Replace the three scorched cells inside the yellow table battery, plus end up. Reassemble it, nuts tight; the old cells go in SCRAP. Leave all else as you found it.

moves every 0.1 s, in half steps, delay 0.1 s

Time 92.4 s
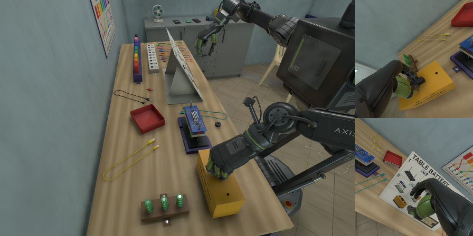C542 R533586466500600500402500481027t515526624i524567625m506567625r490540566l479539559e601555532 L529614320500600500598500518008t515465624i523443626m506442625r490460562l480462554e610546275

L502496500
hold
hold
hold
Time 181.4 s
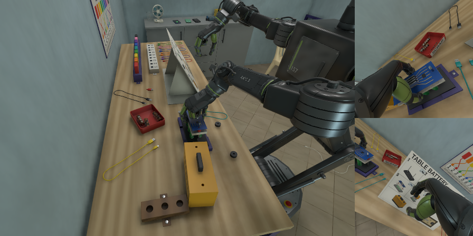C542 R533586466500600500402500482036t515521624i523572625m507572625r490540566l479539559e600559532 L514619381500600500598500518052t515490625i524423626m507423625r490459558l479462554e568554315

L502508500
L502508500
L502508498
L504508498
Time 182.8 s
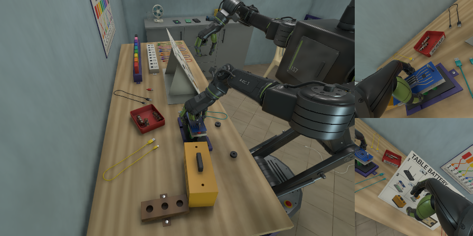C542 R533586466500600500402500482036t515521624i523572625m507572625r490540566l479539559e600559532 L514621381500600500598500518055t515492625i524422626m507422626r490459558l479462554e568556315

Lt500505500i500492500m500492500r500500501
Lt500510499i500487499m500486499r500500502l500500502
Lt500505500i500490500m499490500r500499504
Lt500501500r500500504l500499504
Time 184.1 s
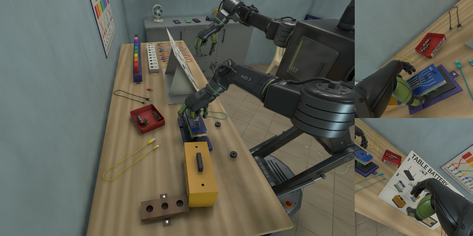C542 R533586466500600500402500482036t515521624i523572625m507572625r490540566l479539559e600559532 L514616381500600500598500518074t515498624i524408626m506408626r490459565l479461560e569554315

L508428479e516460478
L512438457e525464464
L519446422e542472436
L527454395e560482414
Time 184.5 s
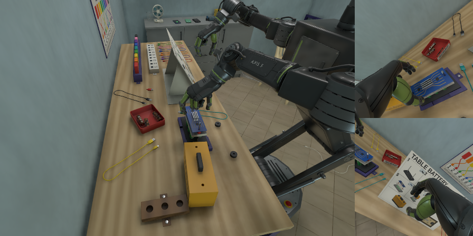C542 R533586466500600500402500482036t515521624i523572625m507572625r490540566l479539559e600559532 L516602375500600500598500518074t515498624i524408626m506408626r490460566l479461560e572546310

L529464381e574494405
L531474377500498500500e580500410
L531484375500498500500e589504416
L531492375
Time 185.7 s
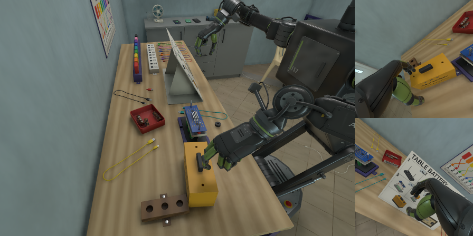C542 R533586466500600500402500482036t515521624i523572625m507572625r490540566l479539559e600559532 L529603319500600501598500518074t515498624i524408626m506408626r490460566l479461560e613553274

L502498500
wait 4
L500498500
hold
hold
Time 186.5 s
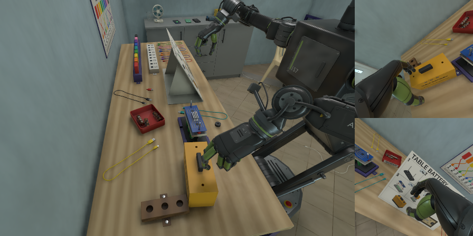C542 R533586466500600500402500482036t515521624i523572625m507572625r490540566l479539559e600559532 L529603320500600500598500519074t515498624i524408626m506408626r490460566l479461560e612553274

L487500509500504500500t500497500i500501500m500502500e485490507
L471500517500508500500t500488500i500511500m500512500
L452498526500512500500t500488500
L443498531500514500500t500489500i500510500m500512500
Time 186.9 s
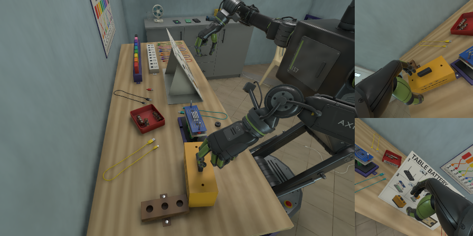C542 R533586466500600500402500482036t515521624i523572625m507572625r490540566l479540559e600559532 L524603322500600500599500515060t515491624i524415626m506416626r490460566l479461560e609552275

L450498527500514502500t500490500i500511500m500506500
L468498519498510502500t500498500i500505500m500506500
L487498509t500498500i500505500m500505500
L498496502t500501500m500501500
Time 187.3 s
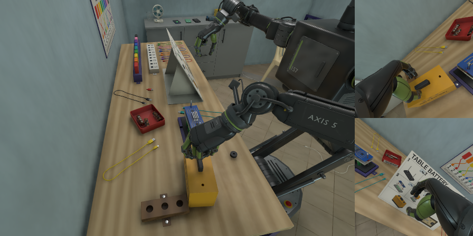C542 R533586466500600500402500482036t515521624i523572625m507572625r490540566l479540559e600559532 L515604327500600500600500506041t515482624i524425626m506425626r490460566l479461560e600552280

Lt501492499i499506499m500503499r500500499l500500499
L502498498t500497500i500501500m500501500r499500500l500501500
Lt500492499i500504499m500505499r500499499l500500499
Lt499501500i500498500m501500500r500500501l500500501
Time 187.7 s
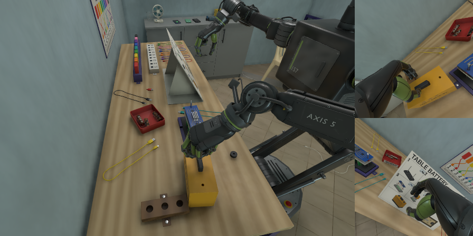C542 R533586466500600500402500482036t515521624i523572625m507572625r490540566l479539559e600559532 L515603327500600500600500506032t515477624i524430625m506429625r490460566l479461559e599551280

Li500498500m500499500
hold
Lm500499500
hold
L502504498
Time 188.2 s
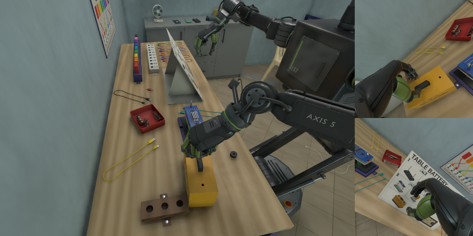C542 R533586466500600500402500482036t515521624i523572625m507572625r490540566l479539559e600559532 L515603327500600500600500506035t515478624i523428625m506428625r490460566l478461560e599551280

L504518498502502500500
L506532497
L504540500
L502538500
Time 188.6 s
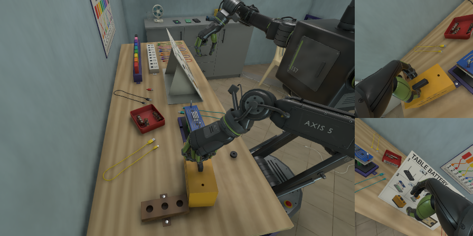C542 R533586466500600500402500482036t515521624i523572625m507572625r490540566l479540559e600559532 L515608327500600500600500505035t515478624i523428625m506428625r490460566l478461560e600553280

L502528500
L502516500
hold
hold
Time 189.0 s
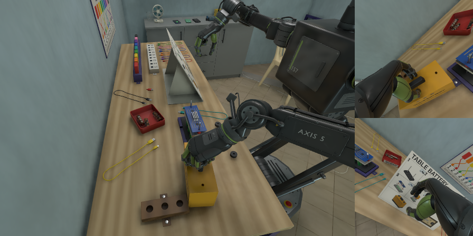C542 R533586466500600500402500482036t515521624i523572625m507572625r490540566l479539559e600559532 L515614327500600500600500505035t515478624i523428625m506428625r490460566l478461560e599556280

hold
Lt500496500i500505500m500505500
hold
Lt500496500i500505500m500505500
Lt500497500i500505500m500505500
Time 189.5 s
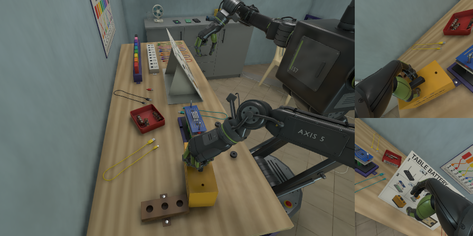C542 R533586466500600500402500482036t515521624i523572625m507572625r490540566l479539559e600559532 L515614327500600500600500505027t515474624i523433625m506433625r490460566l478461560e599556280

Lt500497500i500505500m500505500
Lt500497500i500505500m500505500
Lt500496500i500505500m500505500
Lt500496500i500505500m500505500
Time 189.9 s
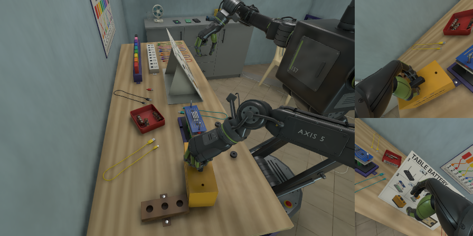C542 R533586466500600500402500482036t515521624i523572625m507572625r490540566l479540559e600559532 L515614327500600500600500505018t515471624i524438625m506438625r490460566l478461560e599556280

Lt500496500i500505500m500505500
Lt500496500i500506500m500499500
Lt500496499i500503499m500502499r500500499l500500499
Lt501485495i498507497m499508496r500500498l501500497
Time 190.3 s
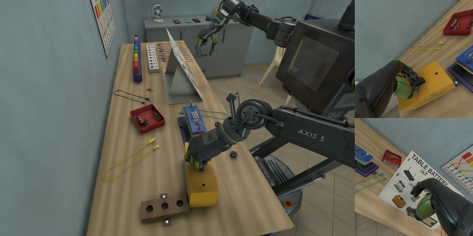C542 R533586466500600500402500482036t515521624i523572625m507572625r490540566l479540559e600559532 L515614327500600500600500505011t515468624i524443626m506441625r490460566l478461560e599556280

Lt503474489i497513494m499513494r500500497
Lt503471487i497515493m499514493r500500497l501499497
Li497516493m499514493r500500497l501500497
Lr500500497l500500498
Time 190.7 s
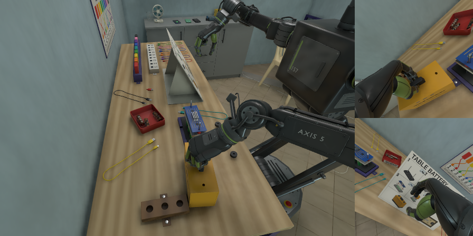C542 R533586466500600500402500482036t515521624i523572625m507572625r490540566l479539559e600559532 L515614327500600500600500505008t515466624i524443625m506443625r490460563l479460557e599556280

Lr500500497l500500498
Lt504472488r500500497l500500498
hold
Lr500499498l500499498
hold
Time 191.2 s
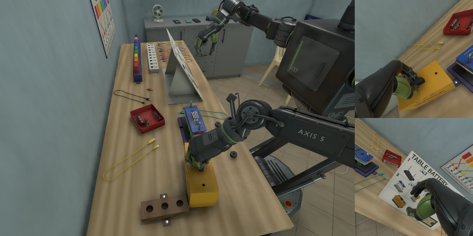C542 R533586466500600500402500482036t515521624i523572625m507572625r490540566l479539559e600559532 L515614327500600500600500505008t515466624i523443625m505443625r491460559l479460553e599556280

hold
Lr499499499l500499499
hold
hold
Lr500499499l500499499
hold
hold
Lt503472488r500499499l501502502
hold
Ll501502502
Ll502502502
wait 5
L502482500e498488502
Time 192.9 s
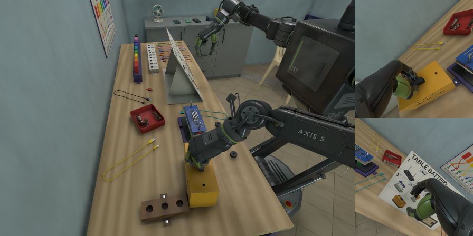C542 R533586466500600500402500482036t515521624i523572625m507572625r490540566l479539559e600559532 L515614327500600500600500505008t514466624i523443625m505443625r490457556l480462554e599556280

L502462500e500478502
L503430506e502468502
L505406512500498500500
L502384526
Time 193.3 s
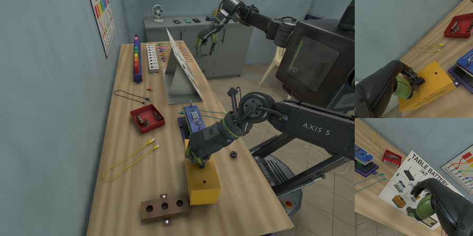C542 R533586465500600500402500482036t515521624i523572625m507572625r490540566l479539559e600559532 L515604328500600501600500506008t514466624i523443625m505443625r490457556l480462554e600550280

L502380542500498498500
L501386560500498498500e469440537
L503394576500496500500
L504408592500494500500
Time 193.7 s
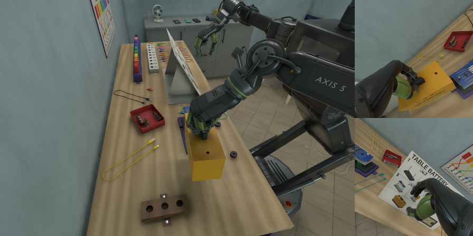C542 R533586466500600500402500482036t515521624i523572625m507572625r490540566l479540559e600559532 L515583336500600501600500507008t514466624i523443625m505443625r490457556l480462554e596542285

L503422604502494500500
L502444614500494500500e449450579
L503464620500494502500e450456587
L503496616500494502500e453472583
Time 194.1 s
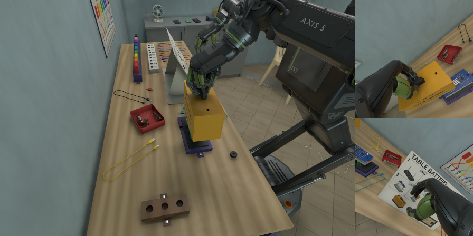C542 R533586466500600500402500482036t515521624i523572625m507572625r490540566l479539559e600559532 L515567358500600501599500511008t514466624i523443625m505443625r490457556l480462554e586530299

L503524600502494500500e457492574
L504550564502496500500e468512545
L503568530e478526518
L503576510e482534504
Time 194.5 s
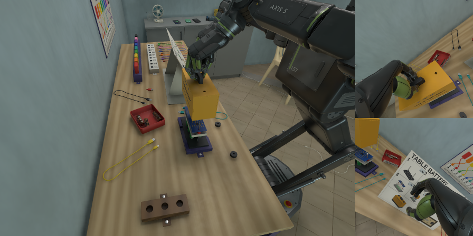C542 R533586466500600500402500482036t515521624i523572625m507572625r490540566l479539559e600559532 L515571379500600501599500516008t514466624i523443625m505443625r490457556l480462554e577528314

L502576500e486534499
L502576498e488534497
L502568498
L504550500
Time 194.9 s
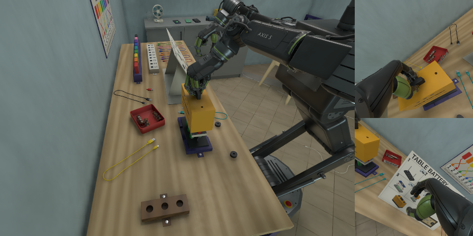C542 R533586466500600500402500482036t515521624i523572625m507572625r490540566l479540559e600559532 L515588381500600501599500516008t514466624i523443625m505443625r490457556l480462554e574535314

L504528498
L504510498
hold
hold
